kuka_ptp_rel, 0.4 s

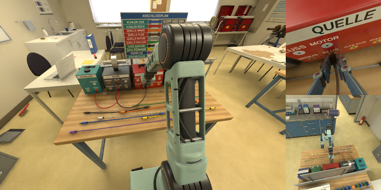R joints 0 27 -1 102 2 17 -2, 674 -3 59, 57 0 -82, 0 -100 0, 17. Torso joints 252. Base. Head -9 41. Camera 2 122 546, 74 -11 -66, -15 -99 0

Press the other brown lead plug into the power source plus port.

PTP_REL {A1 -0.38, A2 1.95, A3 -0.31, A4 -2.99, A5 -0.18, A6 0.92, A7 0.27}
GRIP(0.0)
SET_base({forward -0.3, left 0.0, turn_left 0.01})
